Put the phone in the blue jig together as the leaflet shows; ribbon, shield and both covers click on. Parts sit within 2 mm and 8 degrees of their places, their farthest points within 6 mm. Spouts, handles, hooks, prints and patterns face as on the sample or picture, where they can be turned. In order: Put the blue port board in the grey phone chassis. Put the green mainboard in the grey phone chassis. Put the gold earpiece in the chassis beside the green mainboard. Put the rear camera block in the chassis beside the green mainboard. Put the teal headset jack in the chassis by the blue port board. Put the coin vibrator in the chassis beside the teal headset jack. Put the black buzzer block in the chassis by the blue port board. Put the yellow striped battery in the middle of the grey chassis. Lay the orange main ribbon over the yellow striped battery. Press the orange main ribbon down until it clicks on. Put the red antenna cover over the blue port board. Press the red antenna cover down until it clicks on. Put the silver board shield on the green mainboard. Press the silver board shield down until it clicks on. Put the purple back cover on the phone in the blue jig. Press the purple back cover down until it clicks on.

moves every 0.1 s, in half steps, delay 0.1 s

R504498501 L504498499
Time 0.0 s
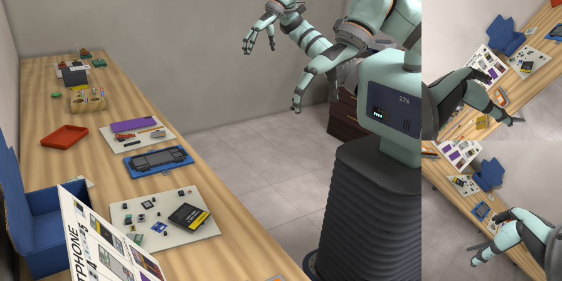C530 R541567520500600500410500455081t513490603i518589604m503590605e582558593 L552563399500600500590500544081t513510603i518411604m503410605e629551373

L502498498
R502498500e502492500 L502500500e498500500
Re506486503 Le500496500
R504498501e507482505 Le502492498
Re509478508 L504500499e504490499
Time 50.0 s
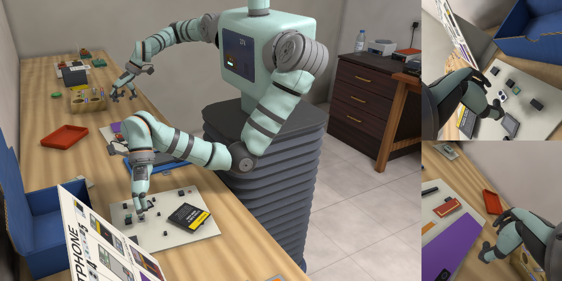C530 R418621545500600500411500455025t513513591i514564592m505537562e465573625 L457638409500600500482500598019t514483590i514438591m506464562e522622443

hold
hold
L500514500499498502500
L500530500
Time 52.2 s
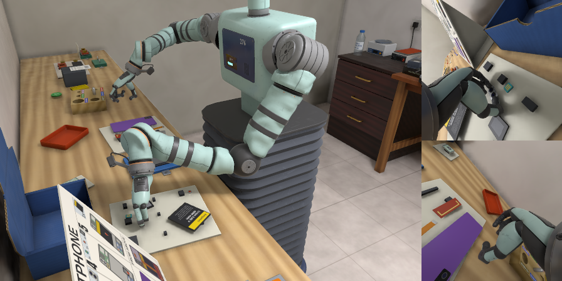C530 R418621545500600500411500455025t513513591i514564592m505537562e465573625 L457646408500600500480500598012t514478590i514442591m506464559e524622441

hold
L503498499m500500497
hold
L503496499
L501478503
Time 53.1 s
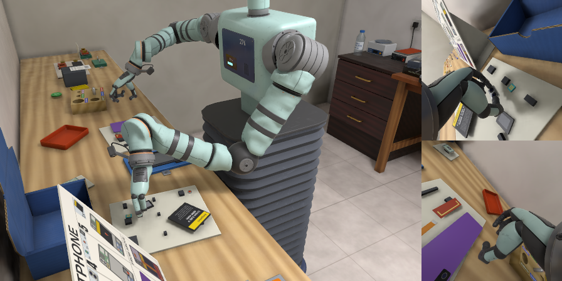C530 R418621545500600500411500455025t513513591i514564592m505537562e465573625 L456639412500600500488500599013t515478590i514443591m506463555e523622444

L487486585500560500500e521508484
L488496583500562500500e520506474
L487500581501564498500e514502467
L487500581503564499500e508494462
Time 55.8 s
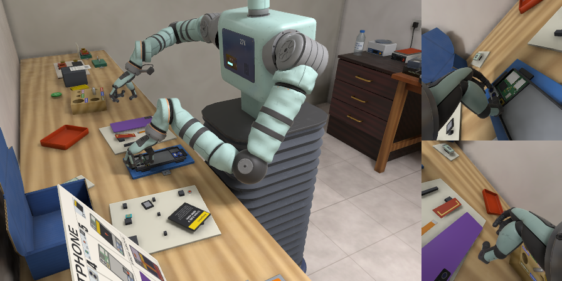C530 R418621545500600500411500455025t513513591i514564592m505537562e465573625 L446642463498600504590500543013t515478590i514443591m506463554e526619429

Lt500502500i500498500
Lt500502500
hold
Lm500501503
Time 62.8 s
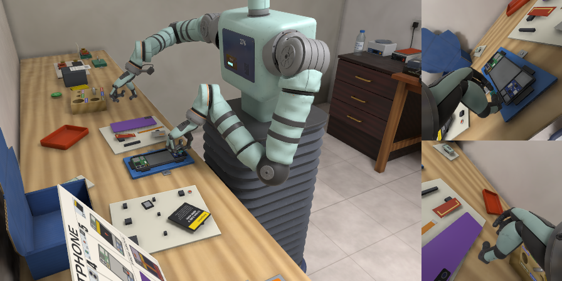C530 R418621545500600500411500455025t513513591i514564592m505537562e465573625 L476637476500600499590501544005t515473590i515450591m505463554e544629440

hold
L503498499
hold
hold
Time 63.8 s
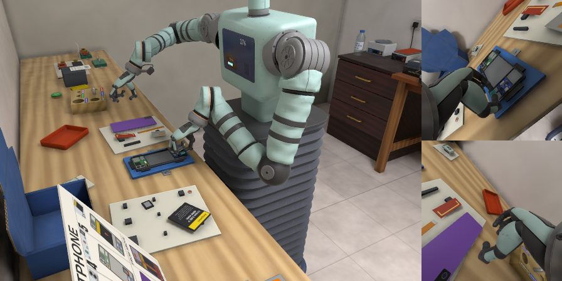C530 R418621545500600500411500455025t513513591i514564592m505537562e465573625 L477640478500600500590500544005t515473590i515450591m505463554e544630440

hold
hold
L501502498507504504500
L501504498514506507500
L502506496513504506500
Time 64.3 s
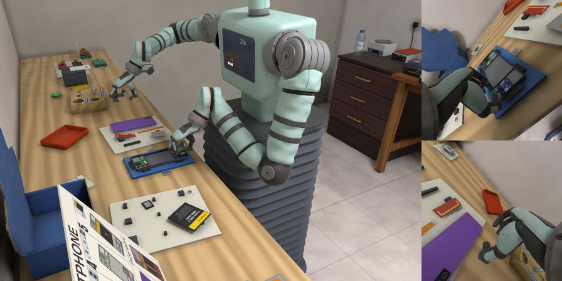C530 R418621545500600500411500455025t513513591i514564592m505537562e465573625 L477640478499600502590500543005t515473590i515450591m505463554e545629438

L503506499507502504500
L502502501
hold
L503498499
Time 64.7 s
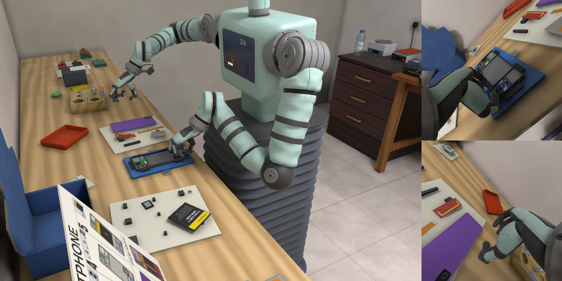C530 R418621545500600500411500455025t513513591i514564592m505537562e465573625 L477642478496600508591500542005t515473590i515450591m505463554e545628433

hold
hold
hold
hold
L502500501504502502500
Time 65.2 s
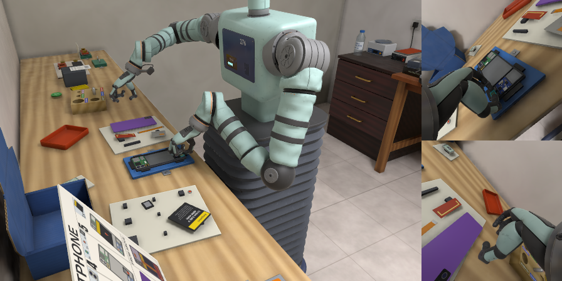C530 R418621545500600500411500455025t513513591i514564592m505537562e465573625 L477642478496600508591500542005t515473590i515450591m505463554e546628433

L502502501507502504500t499496499i501504499e498490472
L503500499507502504500e498492477
Lt499497499i501503499e500498491
Lt500499500i500501499
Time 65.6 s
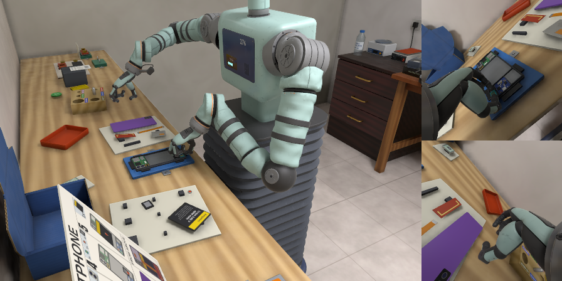C530 R418621545500600500411500455025t513513591i514564592m505537562e465573625 L477642478495599512591500540004t514473590i515450592m505463554e545626429

Lt501501500i500500499
Lt501502500i500498499
Lt500503500i499498500
Li499497500m500500501
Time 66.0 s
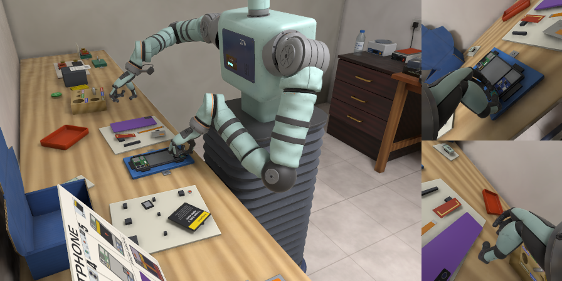C530 R418621545500600500411500455025t513513591i514564592m505537562e465573625 L477642478495599512591500540006t515474590i515449591m505463554e545626429

Lt500501500m500500502
Li500498500
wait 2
L504482493
L506466483500504500500
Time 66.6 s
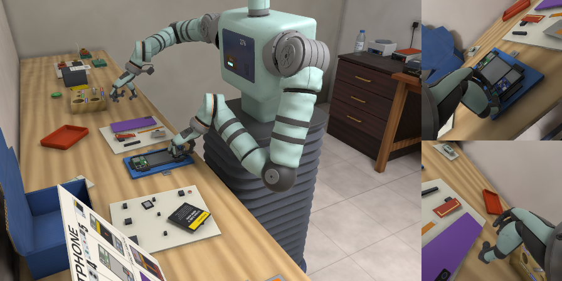C530 R418621545500600500411500455025t513513591i514564592m505537562e465573625 L477642478495599512591500540009t515475590i515446591m505463556e545626429

L510466458498520499500m500501503
L514474431494538499500m500501504e510440386
L517484421494552499500m500500504e520412360
L516492419494558499500m500500503e537398368
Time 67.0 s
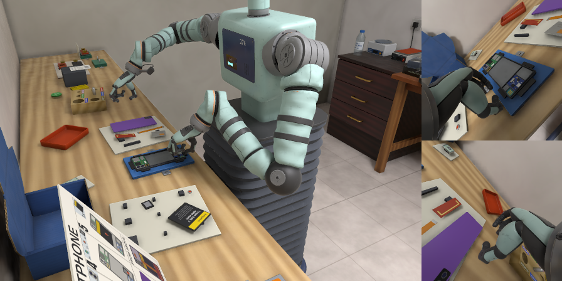C530 R418621545500600500411500455025t513513591i514564592m505537562e465573625 L478636469497599510597500526009t515476590i515446591m505464559e547621417

L517496421492560498500m500500502e546392389
L518496424491560500500m500500502
L516498428493556501500
L514500431495552502500
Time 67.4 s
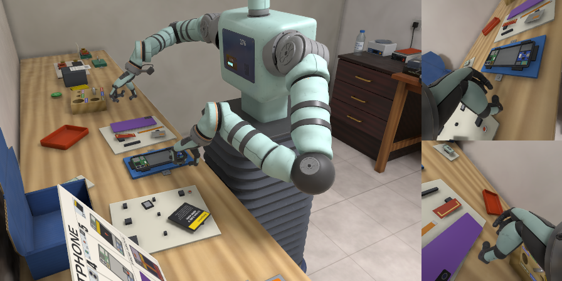C530 R418621545500600500411500455025t513513591i514564592m505537562e465573625 L482636452501600504598500482009t515476590i515446591m505464562e556598393

L514502436496544503500
L511504443496534503500
L507508459497522501500
L506512474499514502500
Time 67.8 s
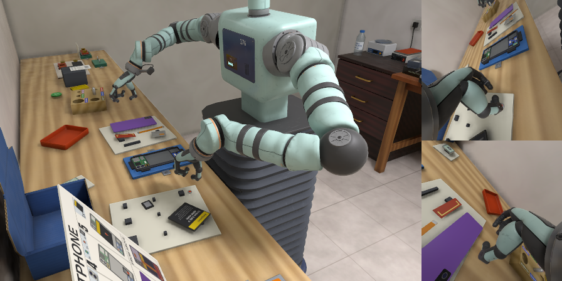C530 R418621545500600500411500455025t513513591i514564592m505537562e465573625 L484636438500600501587500451009t515476590i515446591m505463562e564581385

L504508487
L504502497500502500500
hold
hold
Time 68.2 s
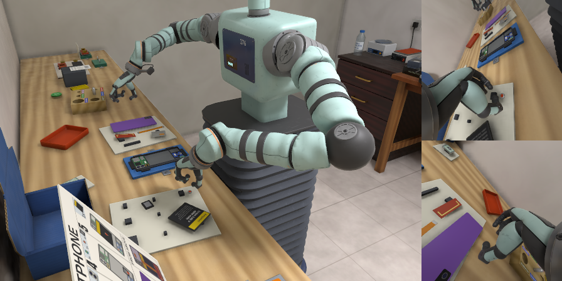C530 R418621545500600500411500455025t513513591i514564592m505537562e465573625 L485638434499600500584501445009t515476590i515446591m505463562e565578384

hold
hold
hold
L503498504
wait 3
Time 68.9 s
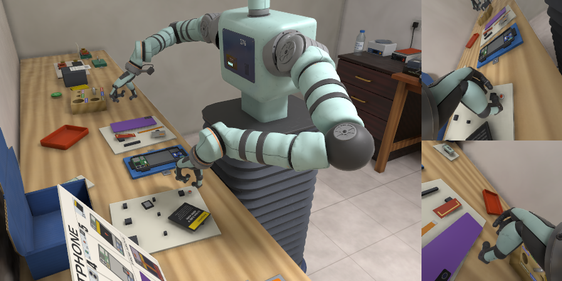C530 R418621545500600500411500455025t513513591i514564592m505537562e465573625 L485639435500600500584501445009t515476590i515446591m505463562e565579384

L502514501
L504530502
L504532502
L504526502498500499500
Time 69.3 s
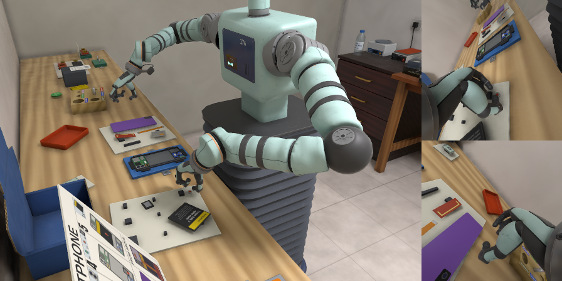C530 R418621545500600500411500455025t513513591i514564592m505537562e465573625 L485643435500600500584501445009t515476590i515446591m505463562e565581385

L502514501
hold
hold
Lt500498500i500502501
Lt500495500i500504501
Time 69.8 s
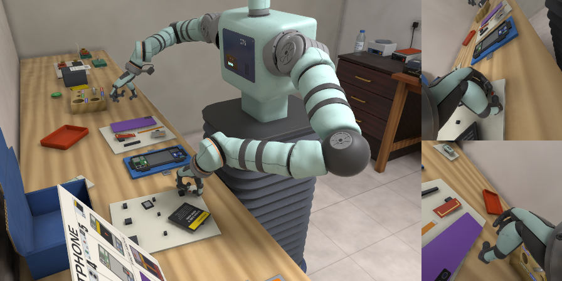C530 R418621545500600500411500455025t513513591i514564592m505537562e465573625 L485646435500600500584500445009t515476590i515446591m505463562e565583386

hold
Li500504500
Li501504500
Li501504500
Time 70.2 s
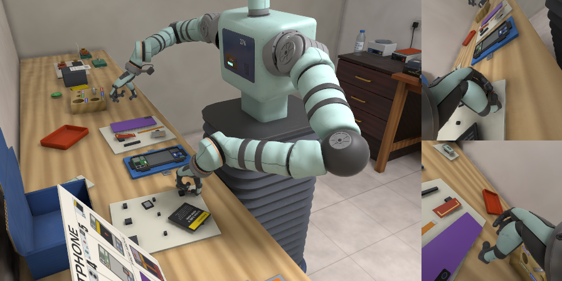C530 R418621545500600500411500455025t513513591i514564592m505537562e465573625 L485646435500600500584500445003t515471590i515449591m505463562e565583386

Lt500504500i501504500
Lt500501500i499500500
Lt500498499i500502499m500500498
Lt500496499i500502499m500500497
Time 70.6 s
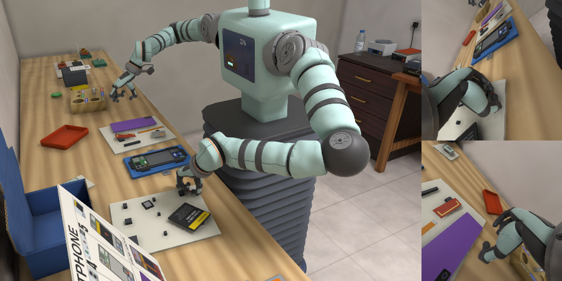C530 R418621545500600500411500455025t513513591i514564592m505537562e465573625 L485646435500600500584500445003t515473590i516451591m505463562e565583386

L503500499
Lt500497499i500503499m500500497
Lm500500497
hold
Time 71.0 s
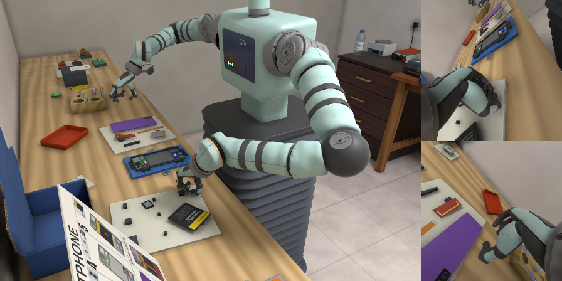C530 R418621545500600500411500455025t513513591i514564592m505537562e465573625 L485646435500600500584500445002t515471590i515451591m505463559e565584386

Lm500500497
hold
hold
L502482501m500499498
L501464507
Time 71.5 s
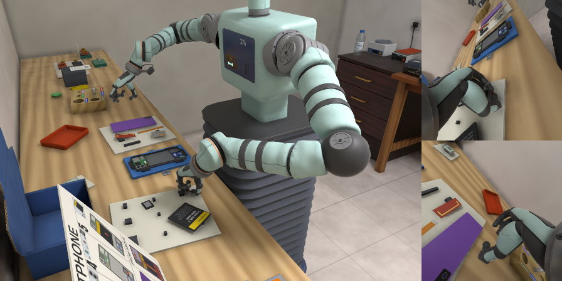C530 R418621545500600500411500455025t513513591i514564592m505537562e465573625 L485646435500600500584500445002t515471590i515451591m506463555e565584386

L494452530500490500500
L486452555500480500500
L479468579500472500500i500502499m500501501
L472484596500464500500i500503499
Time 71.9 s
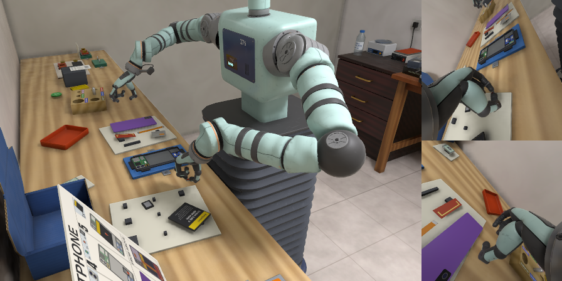C530 R418621545500600500411500455025t513513591i514564592m505537562e465573625 L484637441500600500587500451002t515471590i515451591m506462554e561584386

L471492602500460500500
L472496600501460503500t500497499e420600585
L476500593501466503500i501504498
L479506581499472502500m500499499
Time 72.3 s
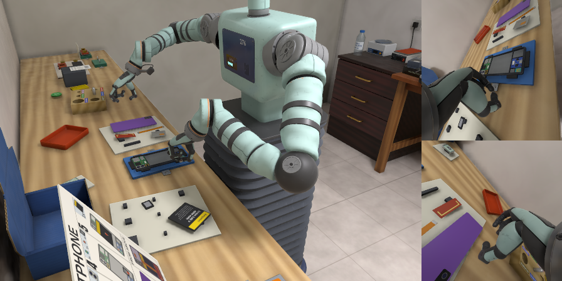C530 R418621545500600500411500455025t513513591i514564592m505537562e465573625 L477636463500600500597500478001t515471590i515451591m506463555e544604399

L488516556499480502500
L494522530500490500500
L499516511500496500500
Lt500499500i500502499m500501501
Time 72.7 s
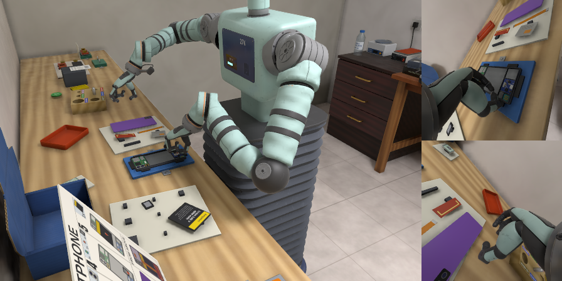C530 R418621545500600500411500455025t513513591i514564592m505537562e465573625 L473639476500600500600500493001t515470590i516452591m506462554e536615414

Lm500501502
L503498499
Lm500500502
hold
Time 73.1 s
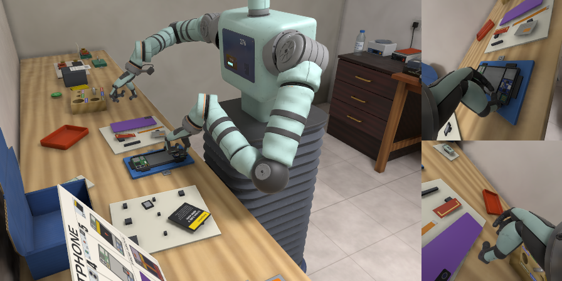C530 R418621545500600500411500455025t513513591i514564592m505537562e465573625 L473640476500600500600500493001t515471590i515451592m506463556e536616414

hold
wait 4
L504496497
hold
hold
